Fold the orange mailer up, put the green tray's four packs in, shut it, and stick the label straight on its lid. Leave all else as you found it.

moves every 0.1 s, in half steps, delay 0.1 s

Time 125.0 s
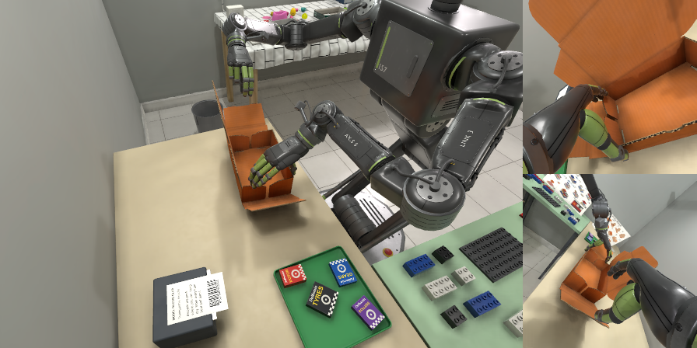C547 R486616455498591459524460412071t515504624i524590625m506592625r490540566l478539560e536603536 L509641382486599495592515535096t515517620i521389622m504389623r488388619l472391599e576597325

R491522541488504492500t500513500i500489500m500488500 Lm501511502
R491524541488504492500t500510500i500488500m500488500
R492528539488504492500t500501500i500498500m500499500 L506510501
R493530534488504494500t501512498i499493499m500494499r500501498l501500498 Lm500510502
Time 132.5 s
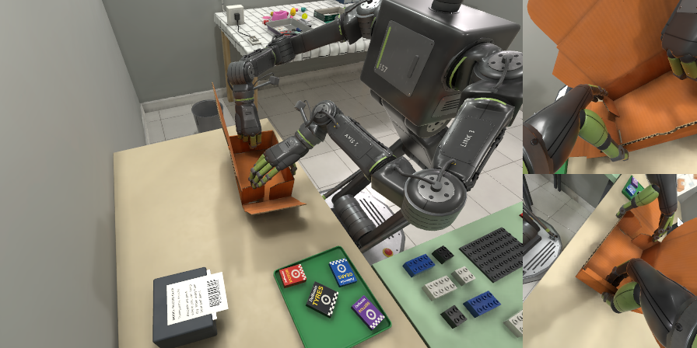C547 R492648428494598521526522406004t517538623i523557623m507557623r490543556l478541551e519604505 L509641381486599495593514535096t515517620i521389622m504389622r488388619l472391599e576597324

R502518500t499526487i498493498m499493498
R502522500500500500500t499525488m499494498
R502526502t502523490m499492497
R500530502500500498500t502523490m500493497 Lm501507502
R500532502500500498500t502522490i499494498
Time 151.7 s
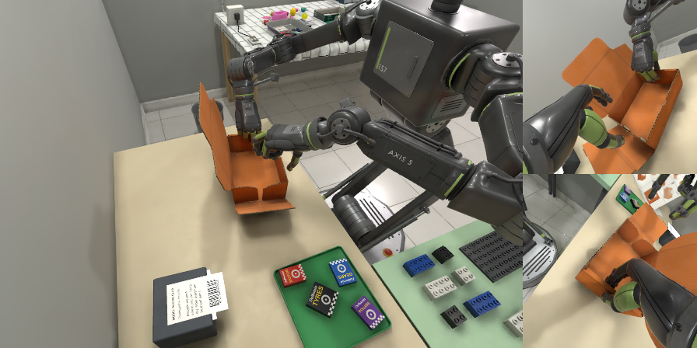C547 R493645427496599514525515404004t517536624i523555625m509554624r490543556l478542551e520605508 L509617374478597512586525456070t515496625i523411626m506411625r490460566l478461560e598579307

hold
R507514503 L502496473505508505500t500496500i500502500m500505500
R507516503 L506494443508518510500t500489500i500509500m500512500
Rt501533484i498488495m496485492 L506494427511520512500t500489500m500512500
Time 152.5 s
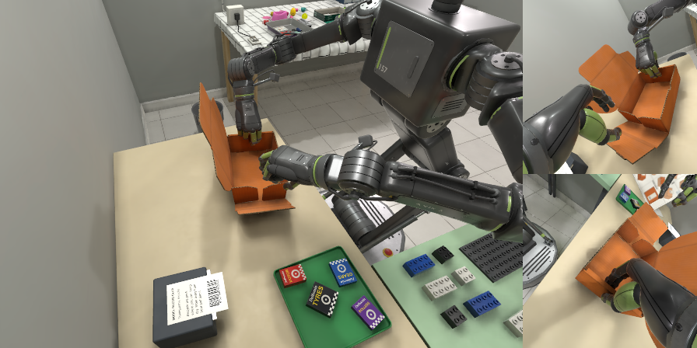C547 R493645427496599514525515404004t516536624i524555625m507554624r490543556l478542551e520605508 L510616353471591530571542444037t515479625i524427626m506427625r490460566l478461560e612582304

L497508431511522514500i500503499m500501499
L496514435511522512500t500494499i500507499m500504499r500500499l501500499
Ri497489496m496485492 L496518437513522511500t500498500i500501500m500501500r499500500l501500500
L494524438513520511500e462528515
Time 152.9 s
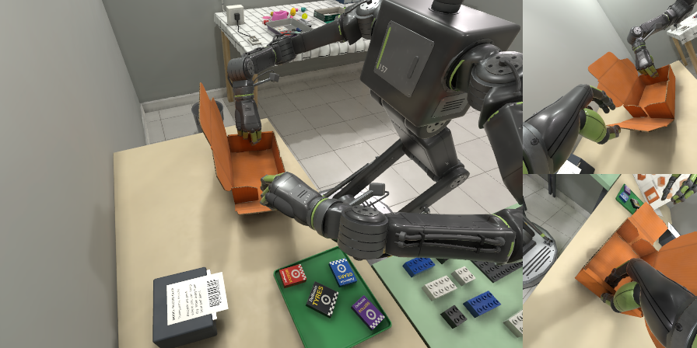C547 R493645427496599514525515404004t517536624i524555625m509554624r490543556l478542551e520605508 L509618340468585542559552438029t515475624i524432625m506431625r490460565l479461559e611588306

Rm498487493 L493532442511520512500i500498500r500500501e451532521
Ri498488495m502490495 L492546457511520512500e441546532
L496562474511520512500e435554539
Rt503533484i497485493m498487493 L499570486510518510500
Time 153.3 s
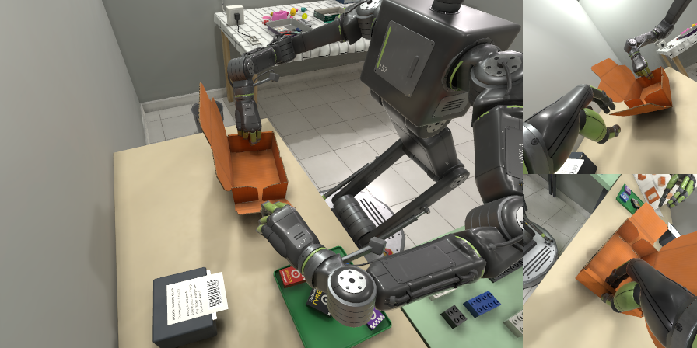C547 R493645427496599514525515404004t516536624i523555625m506554624r490543556l478542551e520605508 L507628329468576556542564436031t515476625i524430625m506431625r490460566l479461560e598599313

L501570494508516508500
L500568502505514505500
L500564510503510503500
L496544530503504503500
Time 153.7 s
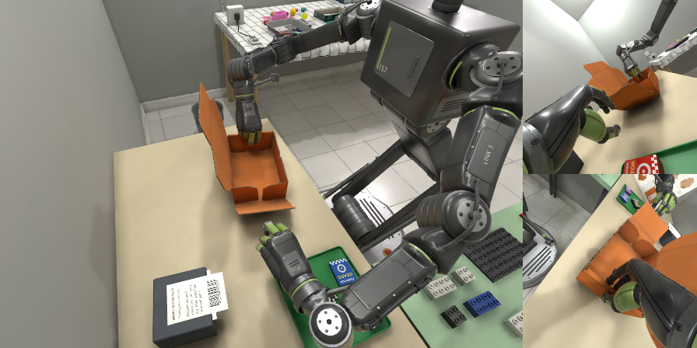C547 R493645427496599515525515404003t515536624i522555624m501553623r490543556l478542551e520605508 L507641329469571563533570436031t515476625i524430625m506431625r490460566l479461560e586603320

L494520548505502503500
L494508555504500501500
L493502553507500503500
L492490549512500506500e519532512
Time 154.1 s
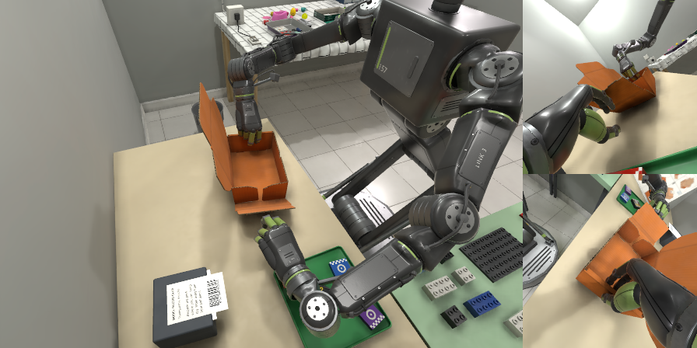C547 R493645427496599515525515404003t515536624i522555624m501553623r490543556l478542551e520605508 L506645340468568566530573439031t515476625i524430625m506431625r490460566l479461560e588610323

L492478547518500508500e512536518
L494474544521500512500e510532518
L494472546521502510500e505528521
L488470556511514504500e479512527
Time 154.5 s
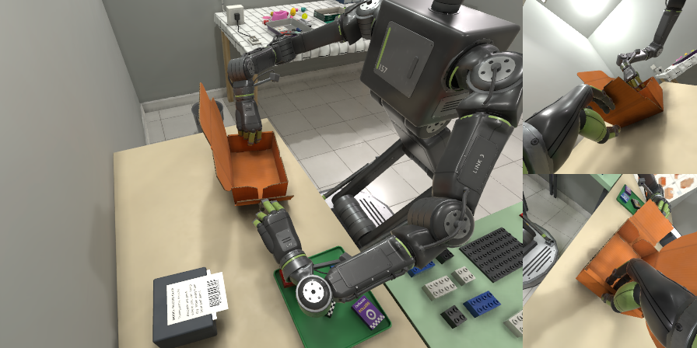C547 R493645427496599514525515404003t515536624i522555624m501553623r490543556l478542551e520605508 L504641349465557574525582449031t515476625i524430625m506431625r490460566l479461560e590615326

L484468565498526498500e454490523
L481474564485530495500m500499500
L484482555476528493500
L487488550474526494500
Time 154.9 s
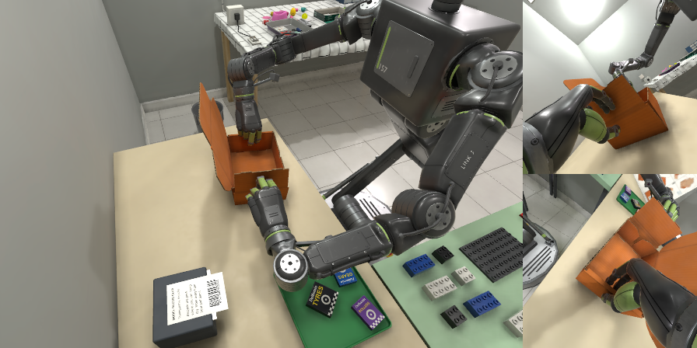C547 R493645427496599514525515404003t515536624i522555624m501553623r490543556l478542551e520605508 L501635363482563576516578439031t515476625i523431625m506430625r490460566l479461560e580613331

L490492547476522495500
L493498541479512497500
L493500534477504497500
L496506530470502494500i501497501
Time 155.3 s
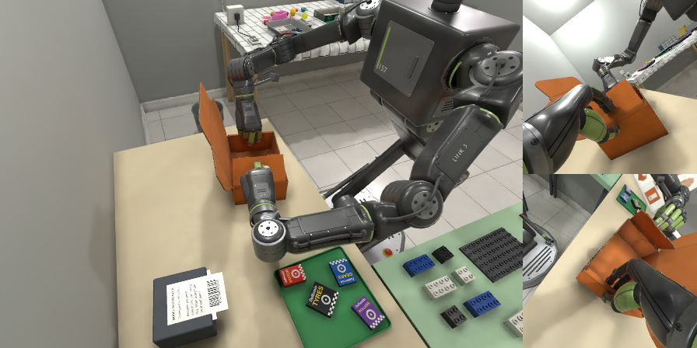C547 R493645427496599515525515404003t515536624i522555624m501553623r490543556l478542551e520605508 L500635371491576565511565425029t515476625i523433625m506431625r490460566l479461560e575609333

L496508530464500496500i501496501m500499501
L497508523462500496500e500480484
L497506515462500494500e497474486
L498504511464498494500i500501500m500497502e493474489
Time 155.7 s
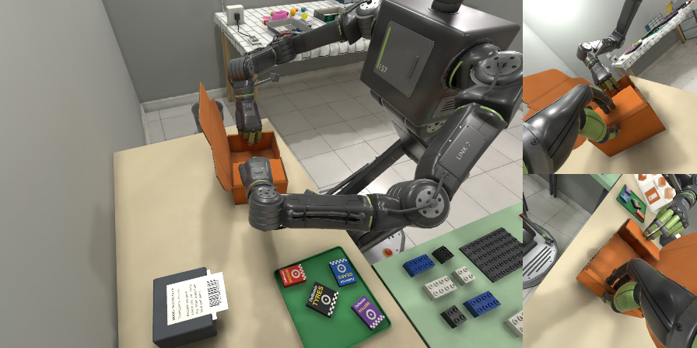C547 R493645427496599514525515404003t515536624i522555624m501553623r490543556l478542551e520605508 L499637374494589545512546412031t515476625i524429626m506432625r490460566l479461560e575607331

L499504513464498494500e490474492
L499508513462500494500
L499516513460502495500
L498526511456500494500m500498501
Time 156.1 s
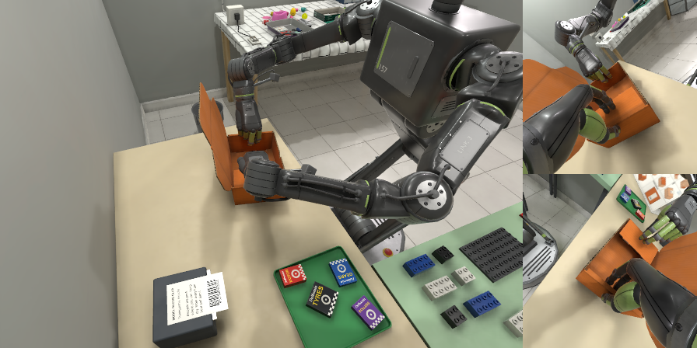C547 R493645427496599514525515404003t515536624i522555624m501553624r490543556l478542551e520605508 L499638375498598519514519403032t515477625i524430626m506431625r490460566l479461560e573601329

L500536510456500494500m500498501
L500540508456500494500t500499499m500499500
L499538506458500495500t500498499
L499524504472500496500
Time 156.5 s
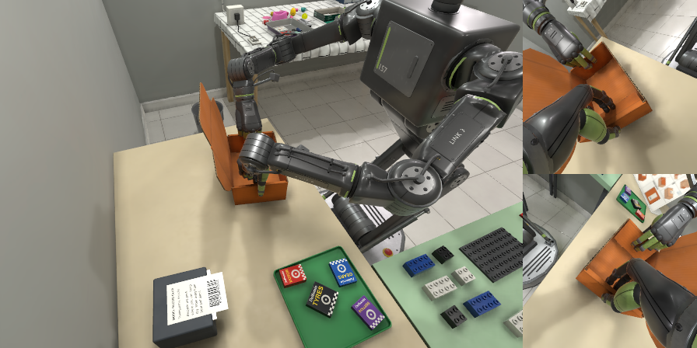C547 R493645427496599514525515404003t515536624i522555624m501553624r490543556l478542551e520605508 L499647376503598482514482403034t515478624i524430626m506428626r490460566l479461560e567596333

Li499500500m500501500
Lt500497500
L502500500t500496500
Lt500494499i500504499m500504499
L500502498500502500500t501482496i499510498m500510497r500500497l500500498
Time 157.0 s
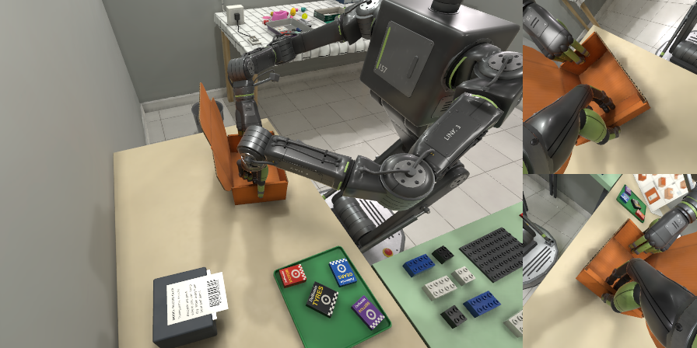C547 R493645427496599514525515404003t515536624i522555624m501553624r490543556l478542551e520605508 L499648376504597478514477404034t515478624i523430626m506428626r490460566l479461560e566596334

L499504496500504500500t503470490i499516496m499516494
L499502496500506500500t503468488i498515495m499515494r500500497l501500497
L500500498t503469488i499513496m500512496r500500497
L502498498r500500497l501500498
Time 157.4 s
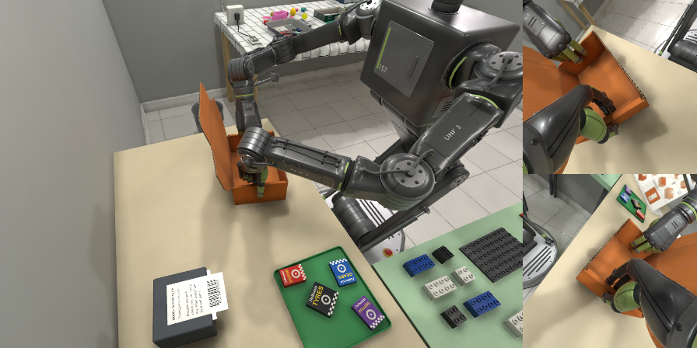C547 R493645427496599514525515404003t515536624i522555624m501553624r490543556l478542551e520605508 L499649375503597477511477403019t516471623i523437624m506436624r490460563l479461557e565596335

L502498498r500500497l500500498
L502498498t502473489r500500497l500500498
L502496498t502472488i498514495m499512495l500500498
Lt502473489m499510496r500499497l500499498
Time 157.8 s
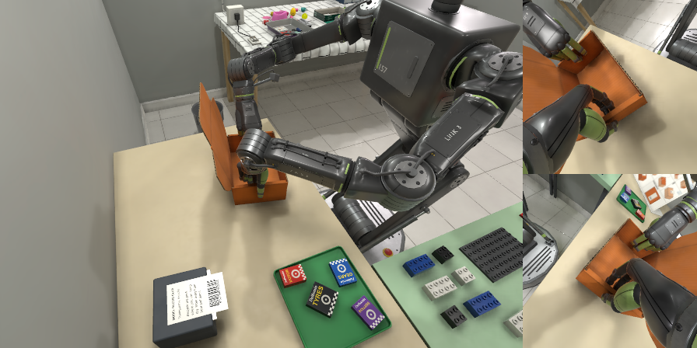C547 R493645427496599515525515404003t515536624i522555624m501553623r490543556l478542551e520605508 L499649373503597477511477403010t516466622i523441624m507441623r490460560l479461555e566596334

L500498502i498512496l500499498
L500498502t502473489m499507498
Li498511496r499499499l500499499
L500502502t502474488m500508497l500499499
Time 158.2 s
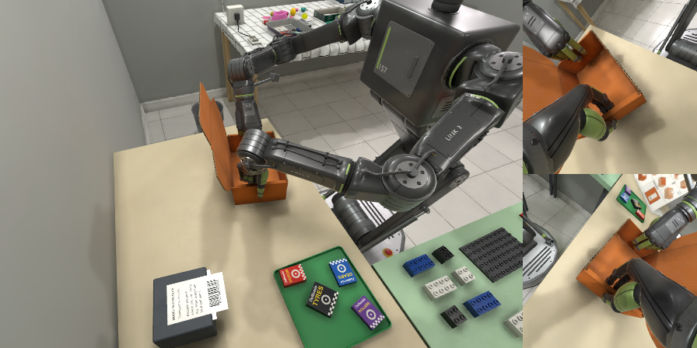C547 R493645427496599514525515404003t515536624i522555624m501553624r490543556l478542551e520605508 L499648373503597477511477403004t516463622i523444623m506444623r490459557l479460552e566595334

L501506504m500509496r499499499
L501508504
L500510502500502500500
L500514502
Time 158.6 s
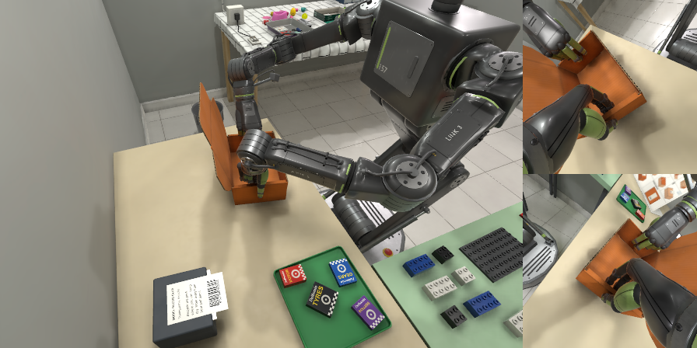C547 R493645427496599514525515404003t515536624i522555624m501553624r490543556l478542551e520605508 L499648373503597477511477403004t516463623i523444624m506444623r490458556l478459551e566596334

L500516502
Lt501473487m499507497r500499500
hold
hold
L500518502502500500500t501475489i498509497m500506498
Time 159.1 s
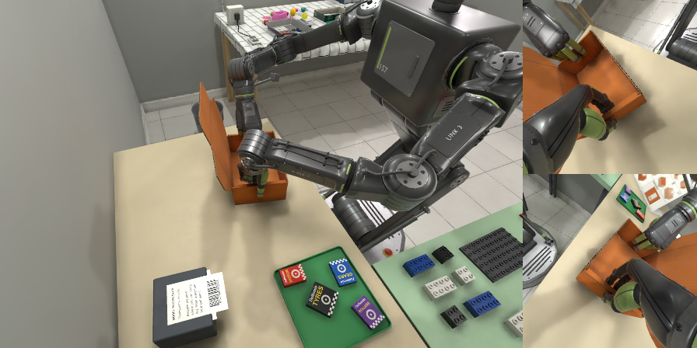C547 R493645427496599514525515404003t515536624i522555624m501553624r490543556l478542551e520605508 L499649373502597477511477403004t516464623i523444623m505444623r490457556l478459551e566596334

L500522502t503477490m500507497
L500524500502500500500t502478491
R502516502 L500526500i499508497m500506497
L500528500504500499500t502478491m500505498
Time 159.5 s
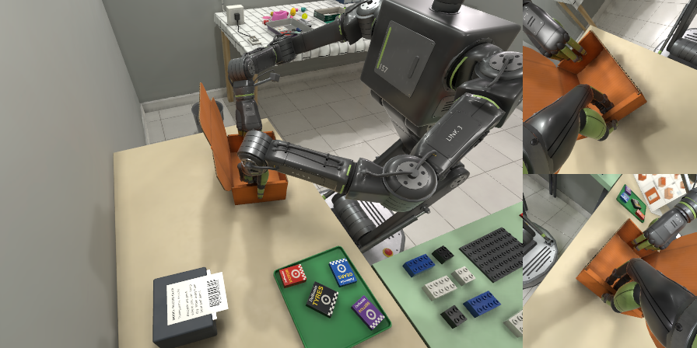C547 R493645427496599514525515404003t515536624i522555624m501553624r490543556l478542551e520605508 L499649373502598478511478403004t516465623i523445623m506446622r490457556l478459551e566596334

L502530498i499506498
L502532498m500503499
L502534498502500498500t502478491
L502536498503500497500i499505498
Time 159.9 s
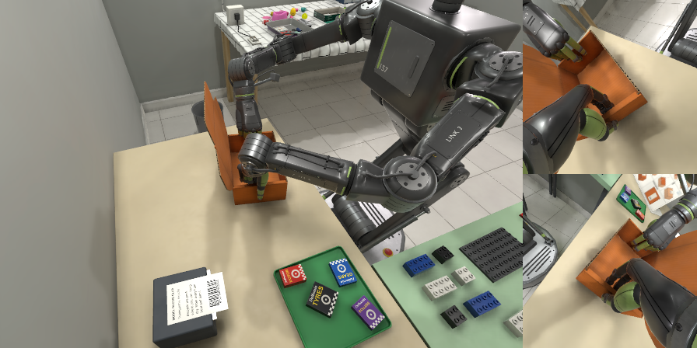C547 R493645427496599514525515404003t515536624i522555624m501553624r490543556l478542551e520605508 L499650374501598479511479403004t516466623i523447623m506447621r490457554l478459551e567597334

L503536497
L503536495
L503534495503500495500
hold
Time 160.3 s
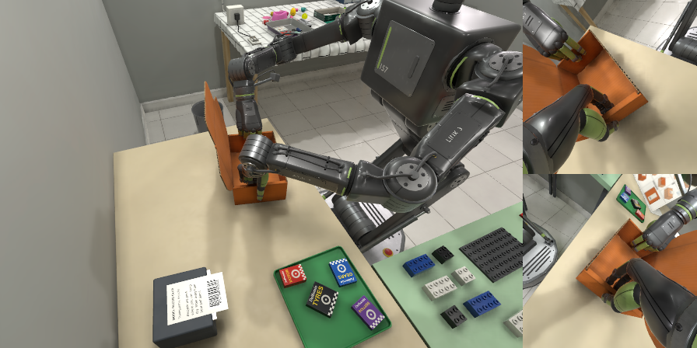C547 R493645427495599514525515404003t515536624i522555624m501553624r490543556l478542551e520605508 L499651374500598480510480403004t517467623i523448622m506448621r490457553l478459551e567598334

Rt505533484
L503532495
R502512502 L503520495
R502508502 L505510495e503498497
R502506500502496500500 L511508495505494495500
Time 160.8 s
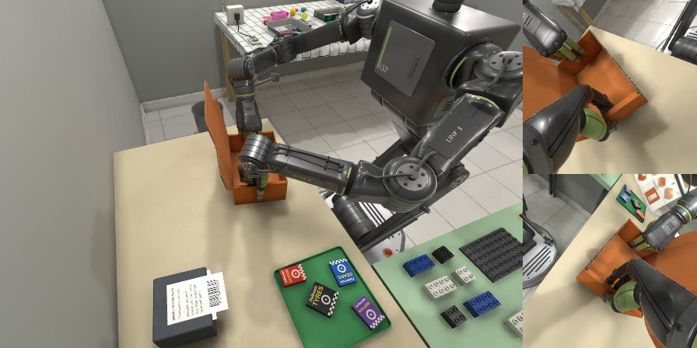C547 R493645427496599514525515404003t515536624i522555625m501553624r490543556l478542551e520605508 L499651374500598480510480403004t517467623i523447623m506448621r490457553l478459551e567597334

R502506500502492500500 L518508498503490497500
R503506497502490500500 L526510498503488497500
R503506497500488500500 L526510498503488497500
R503506497500488500500 L526510498503488497500t502477492
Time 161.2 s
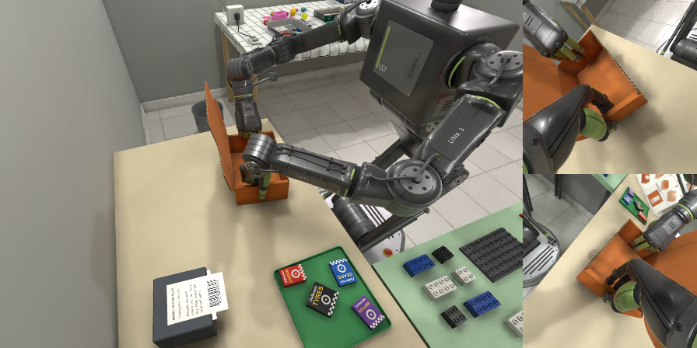C547 R493645427495599515531515406003t516536624i522555625m501553624r490543556l478542551e520604506 L501651374502598480516480403005t516467623i523447623m506447621r490457554l478459551e570597330

R502506498500490500500 L525510501505488497500
R502508498502490500500 L525510501505488497500
R502508498502490500500 L525510501503486497500t502477491
R502506498500488500500 L524510499503486497500
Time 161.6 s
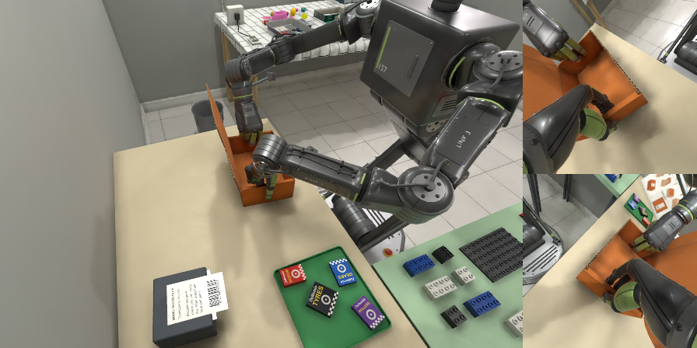C547 R493645427494599514537515408003t516536624i522555625m501553624r490543556l478542551e519604505 L505651374503598481522480404005t516467624i523447623m506447621r490457554l478459551e573598328

R503508497500490500500 L524512499503488497500
R502512498 L518524498
R502516500502498500500 L510534498
L510536498
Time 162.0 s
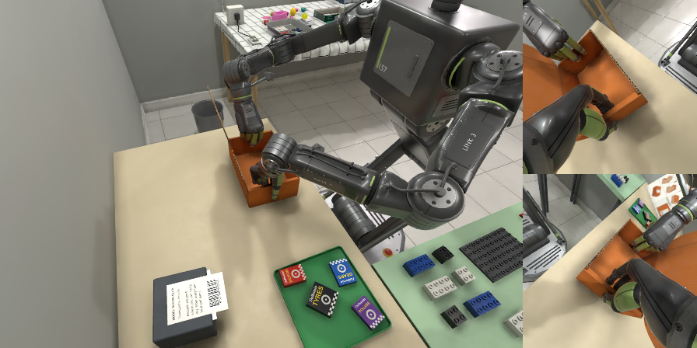C547 R493645426493599514543515411003t516536624i522555625m501553624r490543556l478542551e519604503 L508651374504598480528480406005t516467624i523447623m506447621r490457554l478459551e576599325

hold
hold
L509526496t501488496i500502499m500501500r500500502
L509518496t500499500i500499500m500499500r500500501
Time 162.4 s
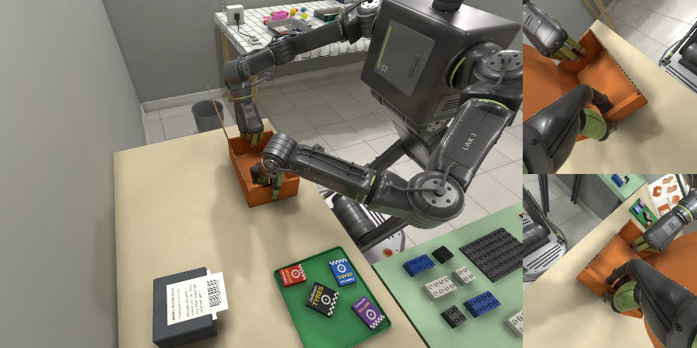C547 R493645426493599514543515411003t516536624i522555625m501553624r490543556l478542551e519604503 L508651374504598480529480406004t516468624i523448622m506448621r489457553l478459551e576599326

L509510496t500502500i500498500m500498500
L509504496t500504500i500496501m500495501
R502516502 L507502494t500509500i501487502m500488502r500502502l500500502
L505500495t500518499i501479502m500480503r500502506l501503503
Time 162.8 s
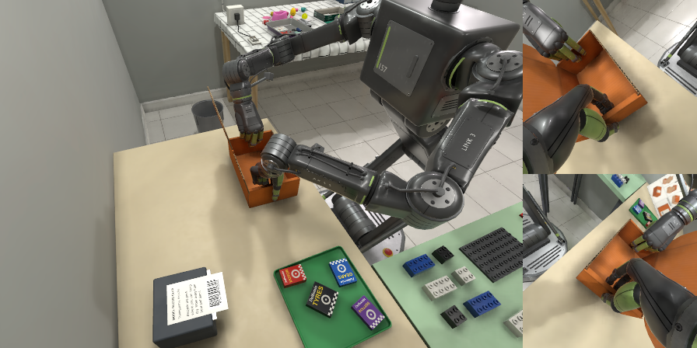C547 R493645426493599514543515411003t516536624i522555624m501553623r490543556l478542551e519604503 L509651375505598481528480406012t516472624i523444623m506444621r489457553l478459551e576599326

L503492497t500514500i501480502m500480503r501502512l501502505
L504484499t499508500i500487501m500486502r501502512l501501503
L502478500r500501510l501500502
L496470501r500500508l501500502
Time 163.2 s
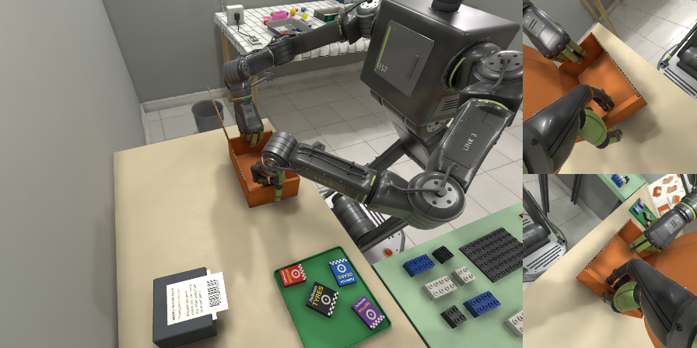C547 R493645426493599514543515411003t516536624i522555624m501553623r490543556l478542551e519604503 L509649375506598481529480406050t515487624i524422625m506422625r490460564l478461556e576598325

R502516502500500500500 L480452502502498502500t500499500i500499500r500500504
L465436500504494501500m500499500r500500499l500500502e475464506
L465424489511482504500r500500498l500500502e490466494
L477422479518472508500r500500498
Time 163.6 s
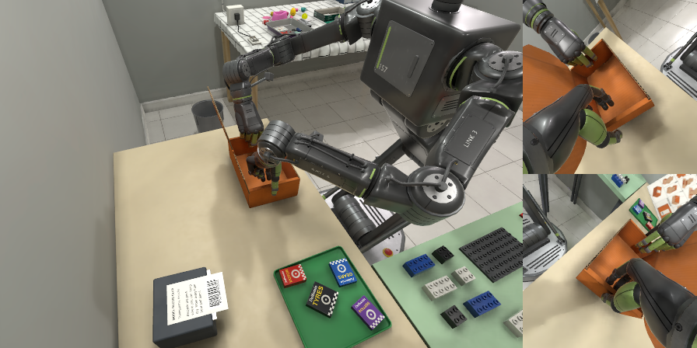C547 R493645426493599513543515411003t516536624i522555624m501552623r490543556l478542551e519604503 L504638374505599484532483407050t515486624i524421625m506421625r490460568l479461558e573592325

L493422467521466512500r500500499
L505430460521468510500l500500501
L508458472513480505500
L502486491
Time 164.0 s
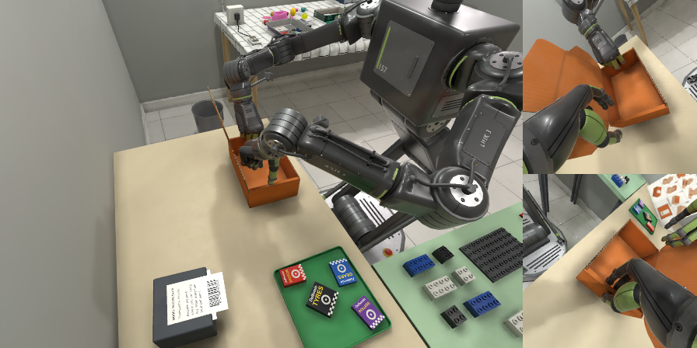C547 R493645426493599513543515411003t516536624i522555624m501552623r490543556l478542551e519604503 L502624369501600498552498414050t515486624i524421625m506420625r490460567l479461559e579590319

hold
hold
hold
hold
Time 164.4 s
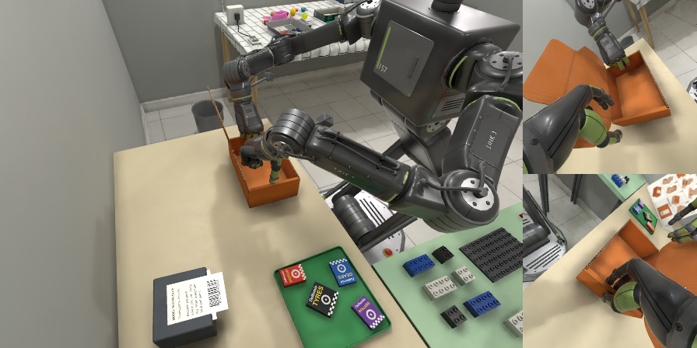C547 R493645426493599513543515411003t516536624i522555624m501552623r490543556l478542551e519604503 L502622368501600500554500416050t515486624i524421625m506420625r490460567l479461560e580590319

R502514502t501518494i499492497m503494497
R502510502t500501500i500500501m500499500
R502508502t500498500i500502500m499502500
R503506503t500497499i500504500m498504500
R503498503t500491499i500512500m499512501r500499502l500499501
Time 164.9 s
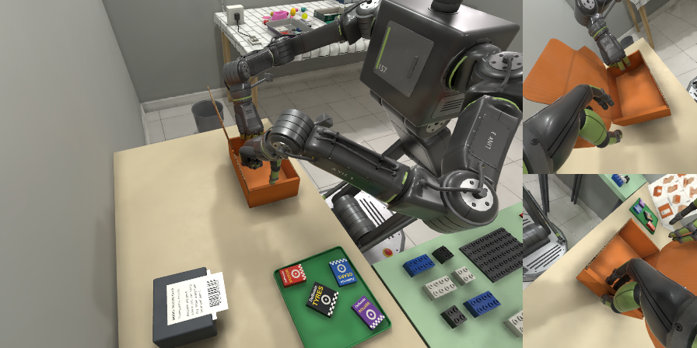C547 R493646426493599514543516411009t516532624i522557625m501555623r490543556l478542551e519605503 L502622368501600500554500416050t515486624i524421625m506420625r490460567l479461560e580590318

R502490502t499483499i500516500m500521501r501497503l501498505
R502478500t499487500i501515500m502516501r500498506l500499504
R504466499t499494500i501508500m504509500r500499504l501498504
R504460499m504502501l501499504
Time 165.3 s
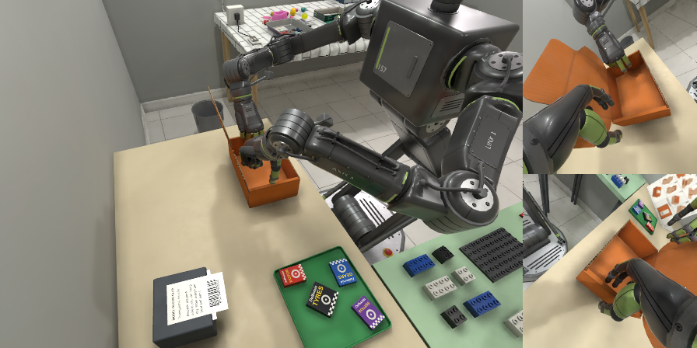C547 R493644426493599514543515411040t515518624i523574625m502573625r490540561l478540555e518604503 L502622368501600500554500416050t515486624i524421625m506420625r490460567l479461560e580590318

R502458500m503501501r500500502l501499504
R502458498r500500502
R502460498m501500500r500500502e489476496
R502460502498506500500r500500502e493480506
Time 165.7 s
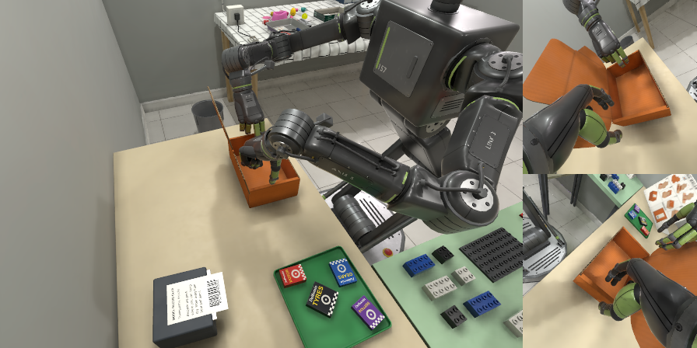C547 R493635425493599514543515411042t515518624i523575625m506575626r490540563l479539559e517601503 L502622368501600500554500416050t515486624i524421625m506420625r490460567l479461560e580590318

R501460506494516499500r500500502
R505464515489528498500
R508468525487536499500
R509472529485540499500
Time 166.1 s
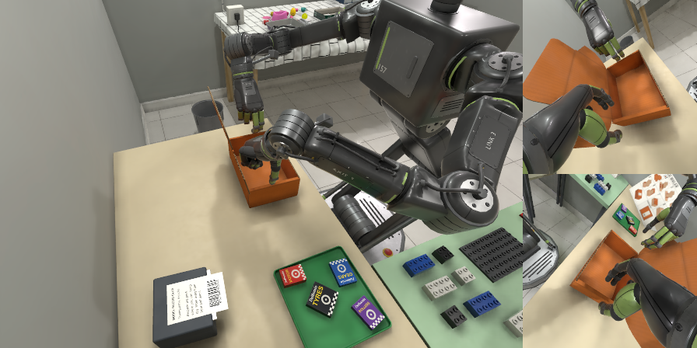C547 R494627427495599509530510405041t515518624i523575625m506575625r490540565l479539559e517598507 L502622368501600500554500416050t515486624i524421625m506420625r490460567l479461560e580590318

R511474530485540499500
R511474532485542499500
R511474532485542499500
R511476532485540499500
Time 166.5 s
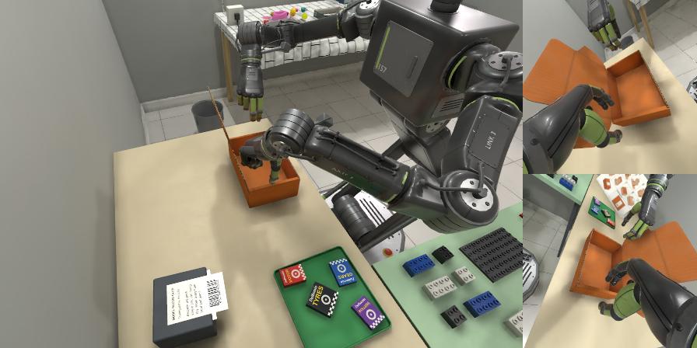C547 R496621434497600498495498400041t515518624i523575625m506575625r490540566l479539559e524598524 L502622368501600500554500416050t515486624i524421625m506420625r490460567l479461560e580590318

R511476532484540500500
R511476532484540500500
R511478530485538499500
R508486519492524500500
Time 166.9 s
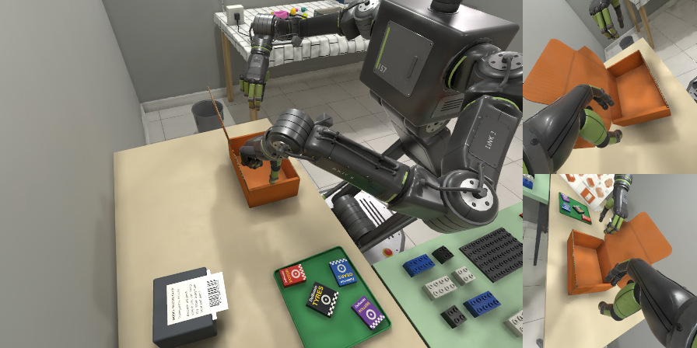C547 R498617440495599489469488406041t515518624i523575625m506575625r490540566l479539559e531596534 L502622368501600500554500416050t515486624i524421625m506420625r490460567l479461560e580590318

hold
hold
hold
hold
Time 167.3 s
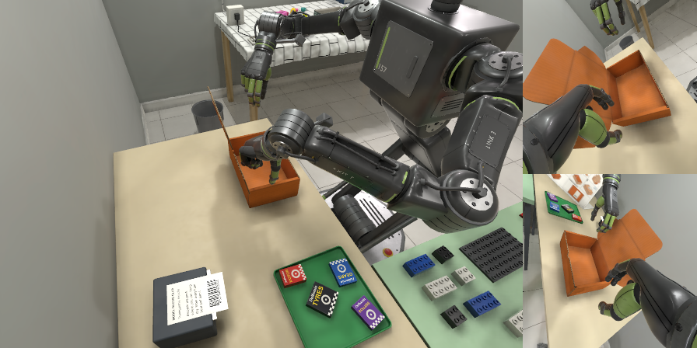C547 R498616441495599487463486408041t515518624i523575625m506575625r490540566l479539559e534595538 L502622368501600500554500416050t515486624i524421625m506420625r490460567l479461560e580590318

hold
R502498502
hold
R500498502
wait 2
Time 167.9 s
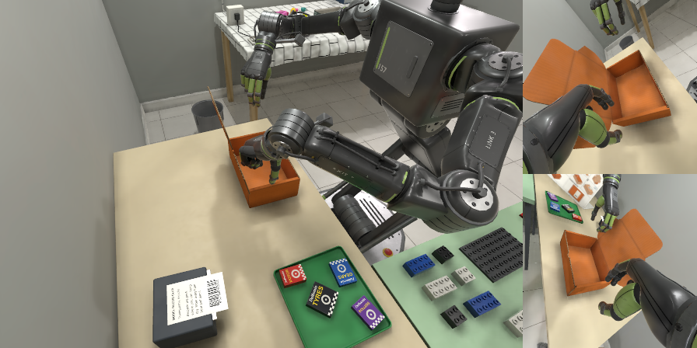C547 R498616442495599487463486408042t515518624i523575625m506575625r490540566l479539559e534595538 L502622368501600500554500416050t515486624i524421625m506420625r490460567l479461560e580590318

hold
Rt500500501i500502501m500501500
Rt500493502i500509502m500505501r500499505l500500501
Rt500482502i499516502m499515502r499501525l502496512
Rt500475499i498524499m498524500r497526550l499510538
Rt500478497i498521497m498525499r496557549l494543547
Rm499516498r499558527l491563529
